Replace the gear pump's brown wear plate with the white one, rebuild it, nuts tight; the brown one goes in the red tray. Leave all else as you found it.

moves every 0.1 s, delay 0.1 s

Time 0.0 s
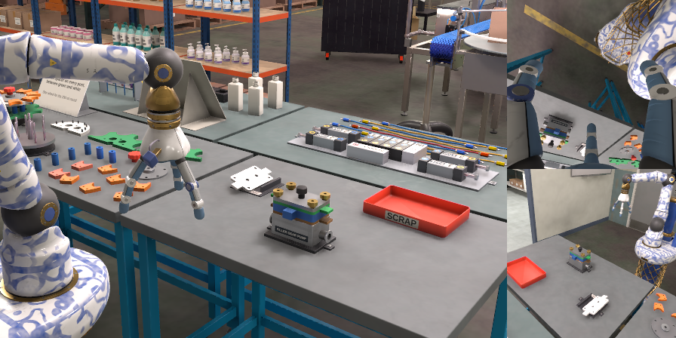C521 R461622532499600500422499563142t500418647i571541647m429541647e381557520

hold
R500497500
R500490500e500491500
R500482500e500482500
R500477500e500477500
R500477500e500478500
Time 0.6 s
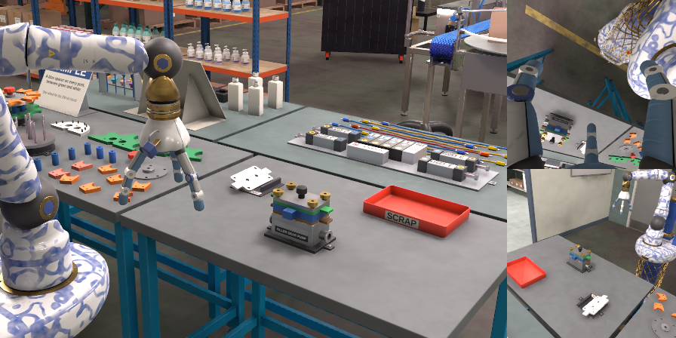C521 R461616532499600500422499563142t500418647i571541647m429541647e381552520

R500479500e500478500
R500487500e500483500
hold
hold
hold
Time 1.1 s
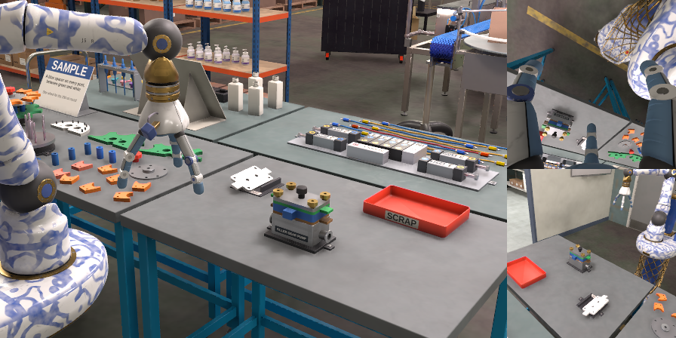C521 R461610532499600500422499563142t500418647i571541647m429541647e381545520

hold
hold
B501499500
B506494500
B513487500
B520479501
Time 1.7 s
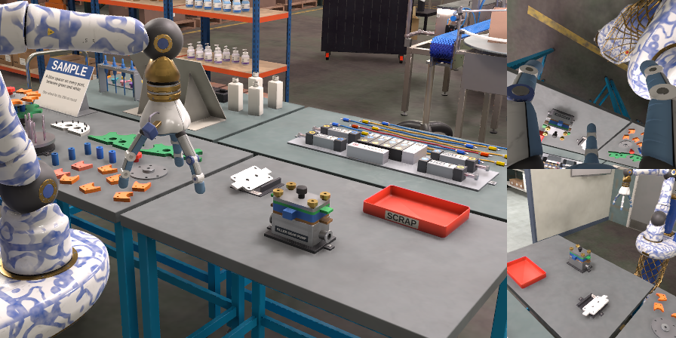C521 R464610532500600500422500563142t500418647i571541647m429541647e385545520

B527472501
B533466501
B538461501
B543457502
B546454502
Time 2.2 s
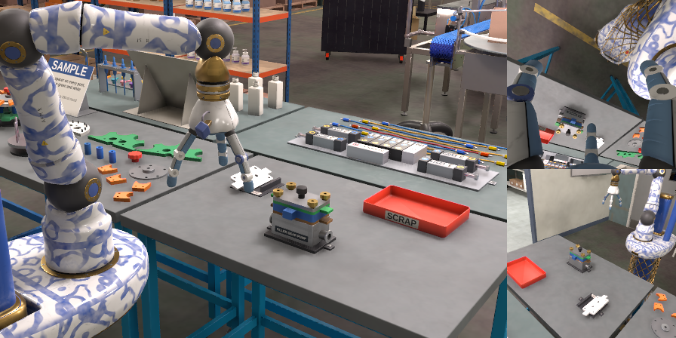C521 R490610535500600500422499563142t500418647i571541647m429541647e410545522

B548451501
B549450501
B549450502
B548451502
B546453501
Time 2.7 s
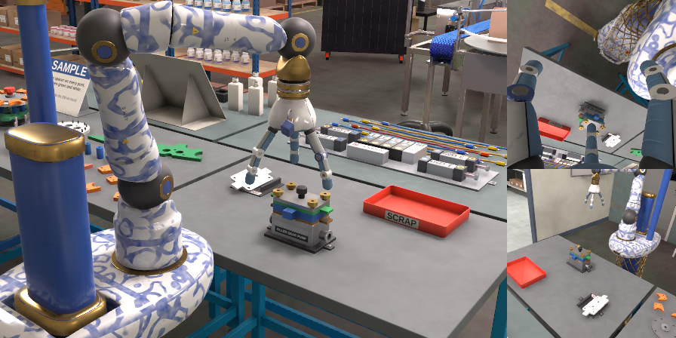C521 R526610539499600500422499562142t500418647i571541647m429541647e447545526

B543457501
B539461501
B533467501
B527473501
B520479501
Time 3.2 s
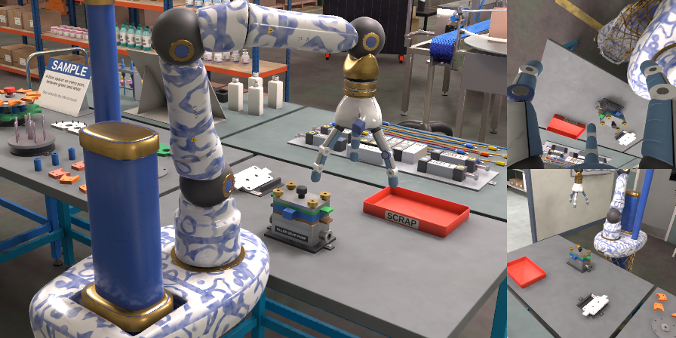C521 R554610542499600500421499562142t500418647i571541647m429541647e474545529

B513486500
hold
hold
hold
hold
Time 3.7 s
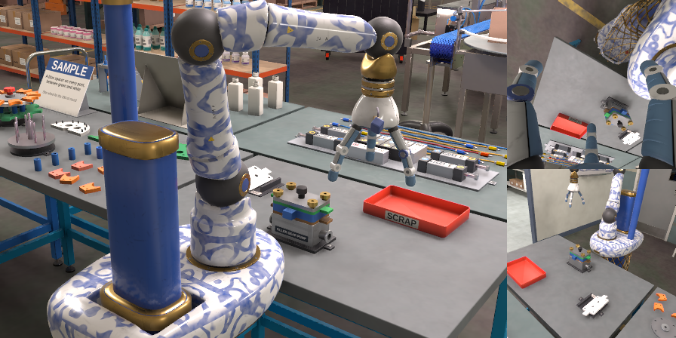C521 R558610543500600500421499562142t500418647i571541647m429541647e478545530

hold
hold
hold
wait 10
R499499503t500502500i498499500m502499500
R498499508t500508500i493496500m507496500
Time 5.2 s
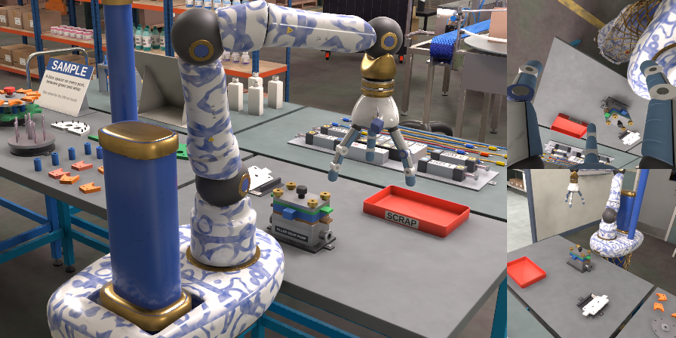C521 R558610543499600500421499562142t500419647i570541647m430541647e478545530

R495502517t500512500i490494500m510494500
R493507526t500511500i491495500m509495500
R490513535t500509500i491495500m509495500
R489517541500501500500t500506500i491495500m509495500
R488519543500504500500t500505500i491495500m509495500
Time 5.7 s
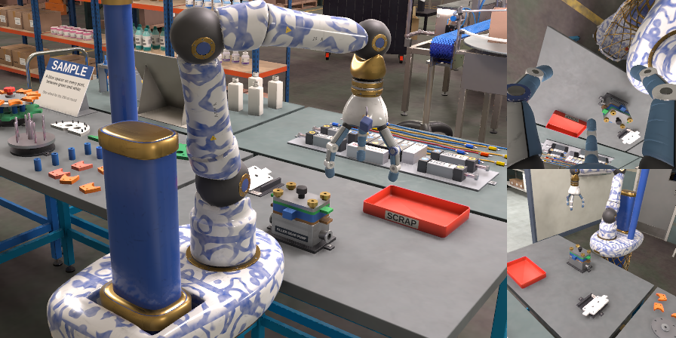C521 R554614558500600500422500562115t500434647i556533647m444533647e478544532

R488520544501506500500t500505500i491495500m509495500
R488520543501511500500t500506500i491495500m509495500
R488521543501517500500t500507500i491495500m509495500
R488522543501525500500t500508500i490494500m510494500
R488521542501533500500t500508500i490494500m510494500
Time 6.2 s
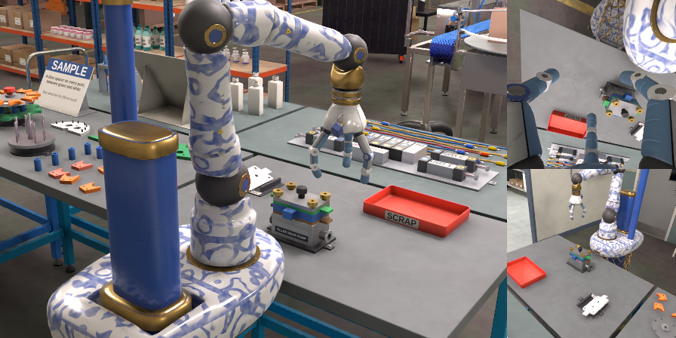C521 R548625580500600499440501580089t500443647i543525647m457525647e481541541

R489519538501542500500t500508500i490494500m510494500
R490517534501547500500t500508500i490494500m510494500
R492515529502549500500t500509500i489494500m511494500
R494513525502549500500t500512500i489494500m511494500
R495511520501549500500t500512499i490494499m510494499
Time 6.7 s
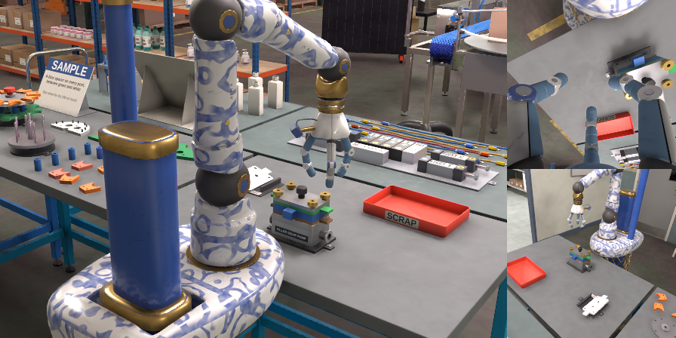C521 R544634597500600500518500598057t500457647i528517647m472517647e485539552

R495510518501549500500t500513499i495497499m505497499
R495509517501549500500t500513500i496498500m504498500
R496508516501550500500t500503499i495497498m505497498
R497508514500549500500t500516494i476486488m524486488
R497507513500549500500t500503500i500499500m500499500
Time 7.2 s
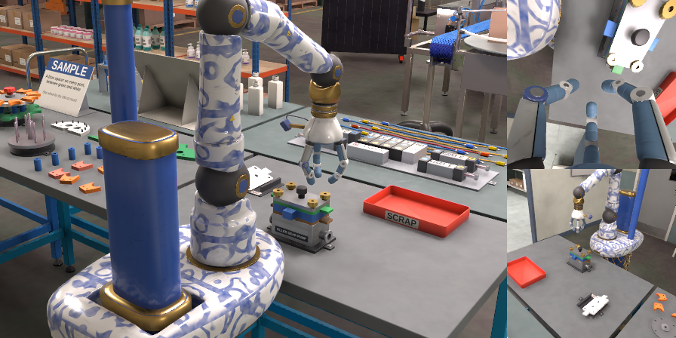C521 R541639606500600499588500548029t500472645i517510644m483510644e488539559

R496507512501549500500t500509498i492495497m508495497
R496507511501549500500t500497504i512507506m488507506
R497506510500549500500t500498502i508505503m492505503
R498506510500549500500
R497506509501549500500
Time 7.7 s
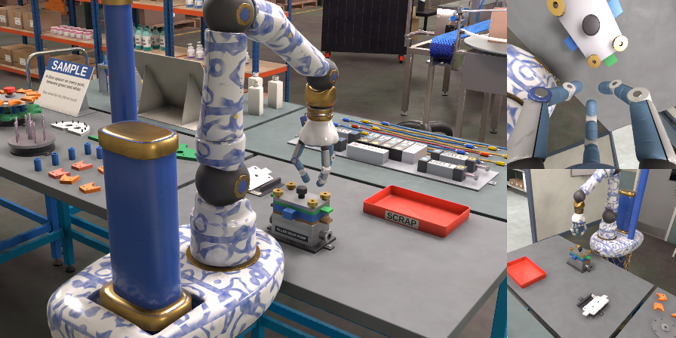C521 R540642612500600499592500461031t500476647i520512646m480512646e490539563

R497506508501549500500
R498505508500549500500
R498505509500549500500
R498506508500549500500
R497506507500548500500
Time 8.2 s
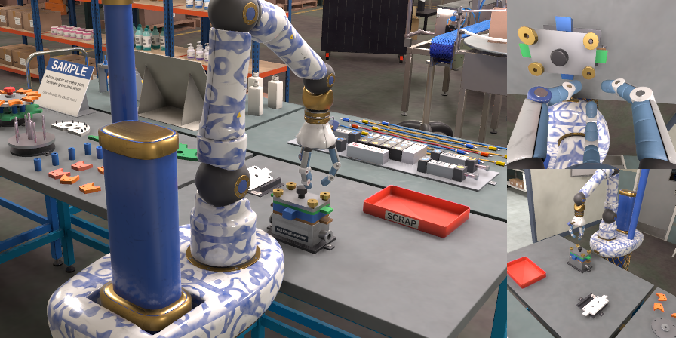C521 R539645616500600500528500404034t500475647i522512646m478512646e492539567

R498505505500540500500
R499503504500532500500
R499503503500526500500
R500503502500523500500
R500503501500520500500
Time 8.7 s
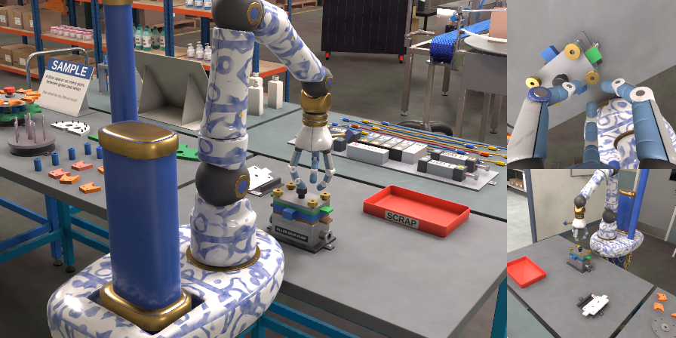C521 R538648619500600500470500405034t500475647i522512646m478512646e494539569

R500502501500517500500
R500501501500510499500
hold
hold
hold
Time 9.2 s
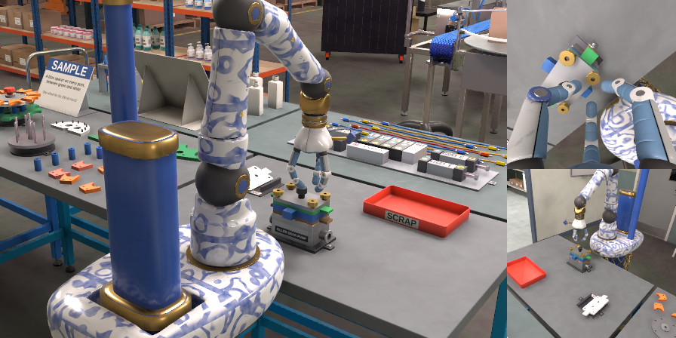C521 R538648619500600500455500411034t500475647i522512646m478512646e494540569

R501506499500504501500
R502513498501507501500
R503518498500506500500
R502520498500503500500
R500519499
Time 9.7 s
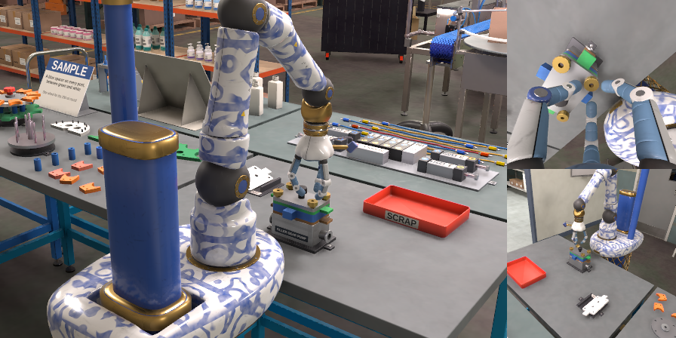C521 R539655618499600500449500414034t500475647i522512646m478512646e497540573

R500516500t500503500i498499500m502499500
R500508500t500506500i493496500m507496500
Ri492495500m508495500
R500500500t500506500i496498500m504498500
Rt500501500i498499500m502499500
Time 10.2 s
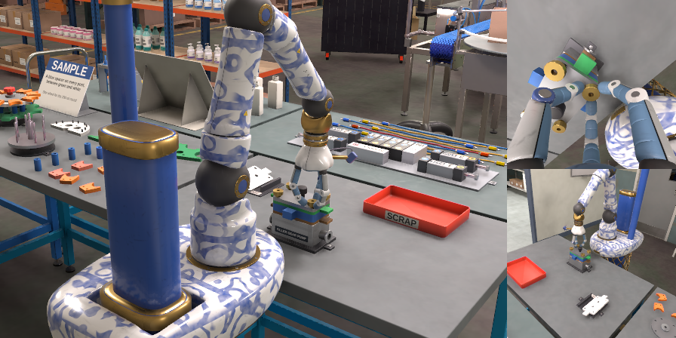C521 R539659618499600500449500414023t500480647i516509647m484509647e499541575

Rt500509496i491495495m509495495
Rt500517491i481489488m519489488
Rt500522488i474485482m525485482
R500499500500497500500i475485483
R500499499500476500500m524487484
R500499499500453500500
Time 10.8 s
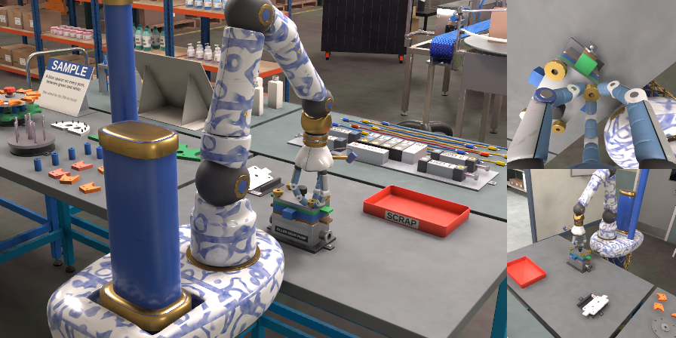C521 R539660618500600500460500408019t500482646i514509646m485507645e499541576

R500499500500441500500
R500499500501439500500
R500499500501439500500
R499499500500439500500
R499499500500439500500i477484483m525489484
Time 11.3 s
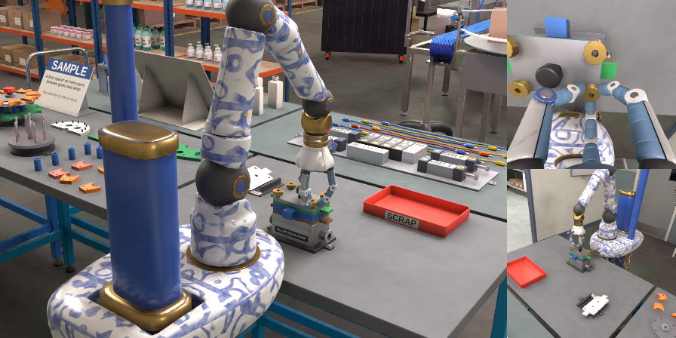C521 R539660618500600500563500422018t500483646i515510646m485507645e500541575

R499499500501439500500
R499499500501439500500
R499499500500438500500
R499499500500438500500
R499499500500439500500
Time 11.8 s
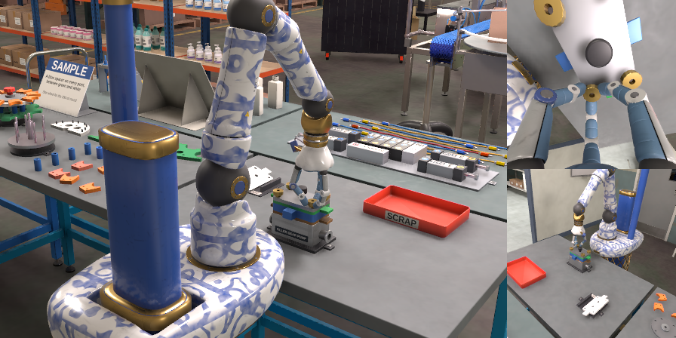C521 R539660618500600500598500522018t500483646i515510646m485508645e501541574

R499499500500439500500
R499499500500439500500t500519490i476482483m525489484
R498499500501439500500
R498499500501439500500
R498499500500439500500
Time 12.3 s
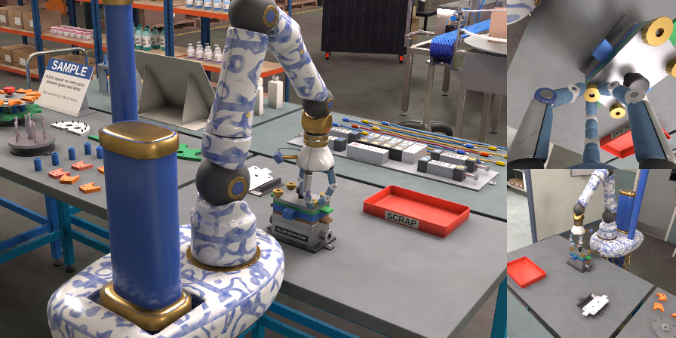C521 R539660618500600501524499597019t500483646i515510646m485508645e501541573

R498499500500439500500
R498499500500439500500
R498499500500439500500
R498499500500439499500
R498499499501438499500
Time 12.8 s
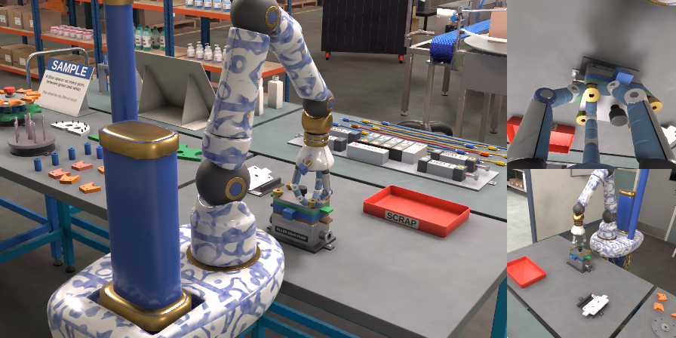C521 R539659618500600500424500565019t500482646i515509646m485508645e502541573

R498498499500439500500
R499499499500439500500
R499499499500439500500
R499498499501441500500t500515492i482487488m519492489
R499499499500456500500t500505498i493495497m507497497
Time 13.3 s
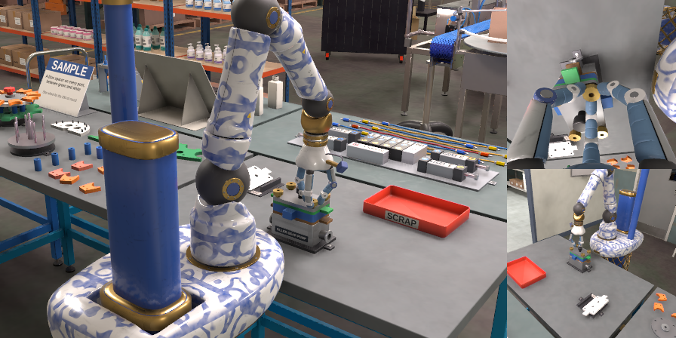C521 R539659618500600500408500462019t500482646i515509646m485508645e503541572

R499499499500473500500t500499500i500501500m499500500
R499499500500487500500t500499500i501501500m499501500
R500499500t500499500i502501500m499502500
Rt500499499m499502499
Rt500499499i502501499
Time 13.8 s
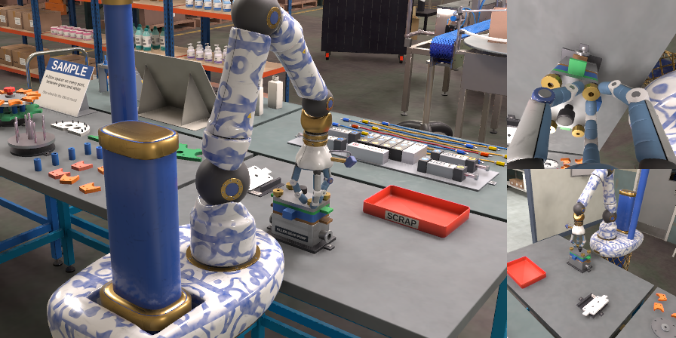C521 R539659618500600500420500440024t500479647i517510646m483509646e503541572

R500500500500505500500m499501500
R500499500500525500500
R500498500500547500500
R500498499500558500500
R500498499500561501500
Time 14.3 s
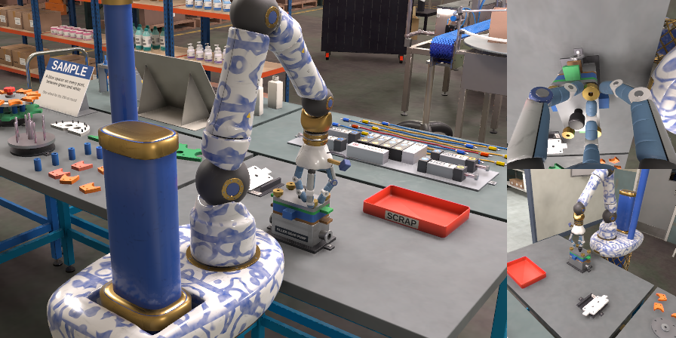C521 R539659618500600500400500492027t500478646i519511645m482510646e502541572

R500498500500561501500t500499501i500500501m499500501
R501497500499561501500
R500497500499561500500m499500500
R500498500499561500500i501500500m499501500
R500498500500561501500i501500500
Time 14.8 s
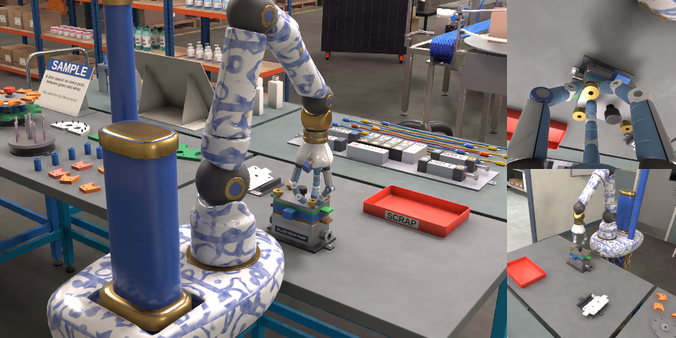C521 R539657618500600500448500586028t500477647i519511646m481510646e500541572

R500498500500561501500
R500498500500562500500
R500499500499561500500
R500500500500561501500
R501500500500561501500
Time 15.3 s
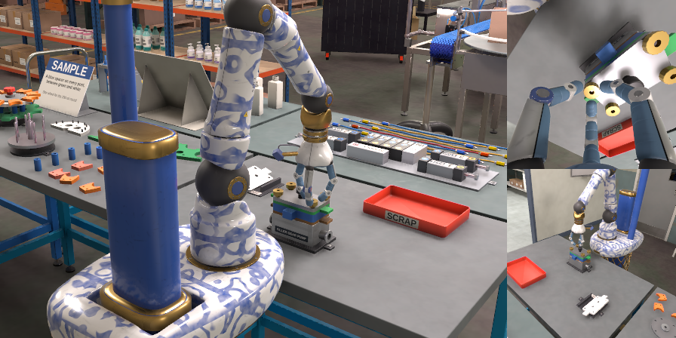C521 R539657618500600500553500585029t500477647i520511646m480511646e499541572

R500500500500561500500
R500500500499561500500
R500500500500561500500
R500500500500562500500
R500500500500561500500
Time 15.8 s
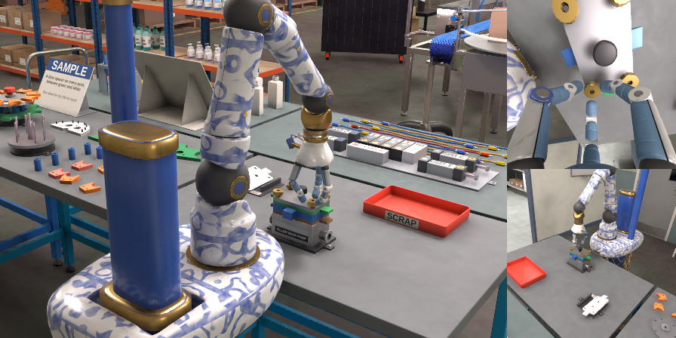C521 R539657618500600500599500490030t500477647i520511646m480511646e499541573

R500501500500561501500
R500502500500561501500
R500502500500561500500
R500502500499561500500
R500502499499561500500
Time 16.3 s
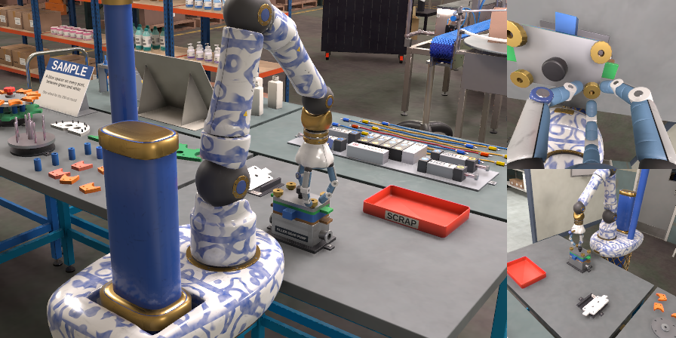C521 R539658618500600500535500406030t500477647i520511646m480511646e499541574

R500502500500561500500
R500502500500558500500t500504499i498499500m502499500
R500502500500544500500t500506499i496498500m504498500
R500502500500526500500t500505500
R500501500500506500500t500499500i496498500m504498500
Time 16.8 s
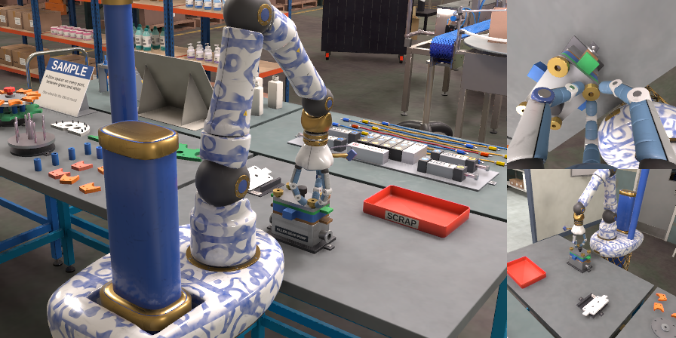C521 R539659618500600501452500412024t500480647i518510647m483510646e499541575

R500500499500488500500t500501500i499500500m501500500
R500500499500466500500t500506497i494497497m506497497
R499500500500449500500t500512495i489493494m511493494
R499500500500442500500
R500500500500441500500t500512495i488492494m512493494
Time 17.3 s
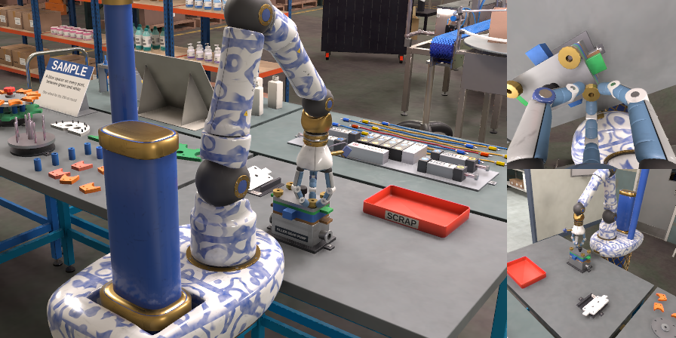C521 R539659618499600500513500401020t500481646i516510646m485508646e499541575

R500499500500440500500t500513495i487491493m513493493
R500499500501440500500t500513494i486490492m514493492
R500499500501440500500
R500499500501440500500i486489492
R500499500500440500500
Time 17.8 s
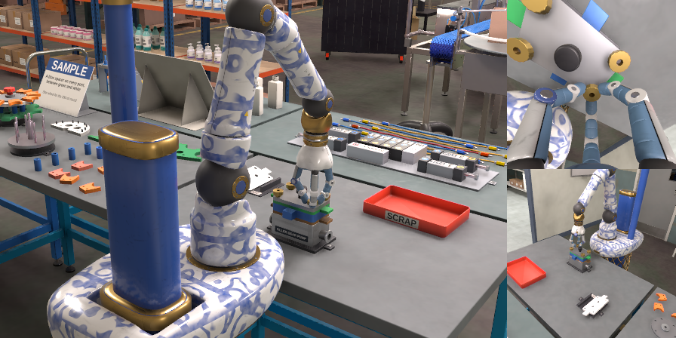C521 R539659618499600500594501465020t500482646i515510646m485508646e500541574

R500499500500440500500
R499499500501440500500
R499499500501440500500
R499499500500440499500i487488491
R499499500500440499500
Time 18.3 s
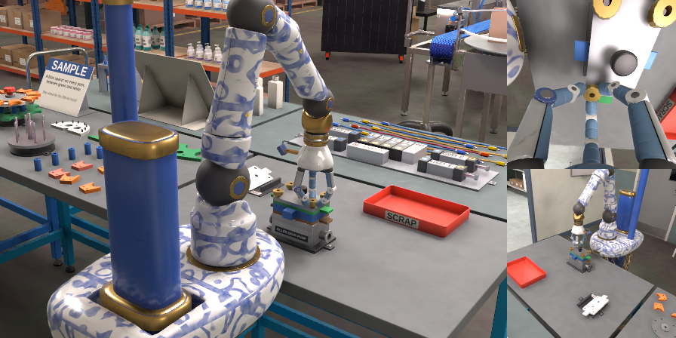C521 R539659618500600500574500567020t500483646i515510646m485508646e500541574

R499499500500440500500
R499499500500440500500
R499499500500440500500i488487492m516493492
R499499500500440500500e504500496
R499499500500440500500
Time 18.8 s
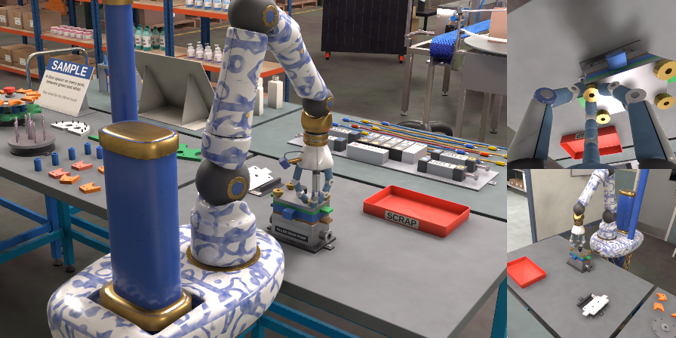C521 R539659618500600500475500597020t500482646i515510646m484508646e502541573

R499499499501440500500
R498499499501441500500
R498499499500441500500
R499499499500440500500
R499499499500440500500
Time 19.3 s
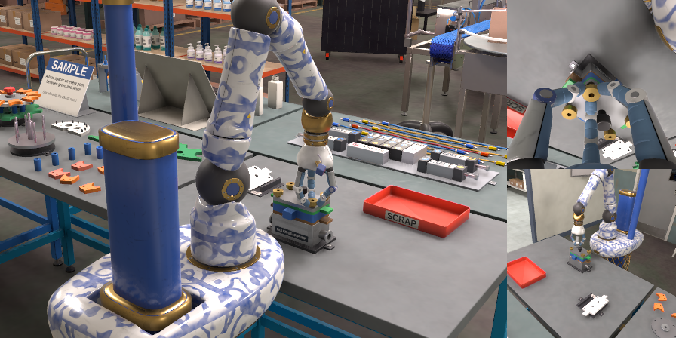C521 R539659618500600500403500524020t500482646i515509646m485508646e503541572

R499499499501440499500
R499499499501443499500t500510496i491491495m511496495
R499499499500457500500t500503499i497497499m504499499
R500499499500473500500t500499500i500501500m499500500
R500499499500488500500i501501500m499501500
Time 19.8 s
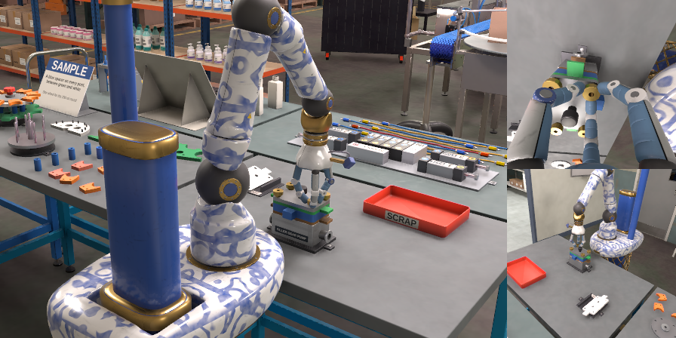C521 R539659618500600500418500443022t500480647i516510646m484508646e503541571

R500500500500496500500t500499499i501501499m498501499
R500500500t500499499i502501499
Rm499501500
R500499500500505500500t500499500i501500500
R500499500500525500500
